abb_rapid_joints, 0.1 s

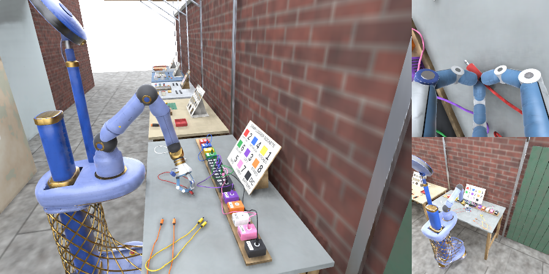R joints 20 39 23 131 -100 45 -24, 459 -126 871, 25 -51 -82, -34 75 -57, 6, tips 0 -13 130, 10 4 131, -8 3 132. Torso joints 577. Base. Camera 344 -1199 1618, 17 91 -38, 98 -19 -2
MoveAbsJ [20.1,39.4,22.9,130.8,-99.7,44.6,-24.3], vmax, fine, tool0;
g_MoveTo 6.2;
Set_thumb [0.0,-13.5,130.3];
Set_index [10.3,4.1,131.4];
Set_middle [-8.1,3.2,131.9];
Set_torso [577.2];
Set_base [0.0,0.0,0.0];

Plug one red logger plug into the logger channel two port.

MoveAbsJ [20.5,36.1,23.5,131.2,-95.8,43.9,-28.1], vmax, fine, tool0;
g_MoveTo 0.0;
Set_thumb [0.0,-10.5,129.3];
Set_index [2.9,1.7,127.4];
Set_middle [-0.6,0.2,126.9];
Set_base [-0.2,0.0,0.0];
